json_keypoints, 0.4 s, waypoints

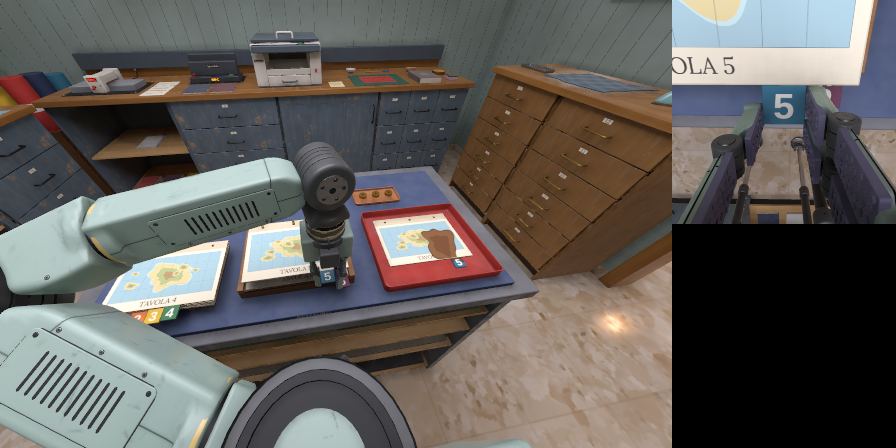R 489 -37 939, 0 0 -100, 1 -100 0, 29. Base. Camera 236 -13 1349, 70 -11 -71, -16 -99 0
{"arm": {"points": [489.6, -36.9, 1059.3, 489.2, -12.4, 939.3, 489.5, -61.7, 939.3]}, "base": [0.0, 0.0, 0.000]}

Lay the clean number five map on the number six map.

{"arm": {"points": [489.2, -37.1, 1035.7, 489.2, -16.9, 915.8, 489.5, -56.9, 915.7]}}
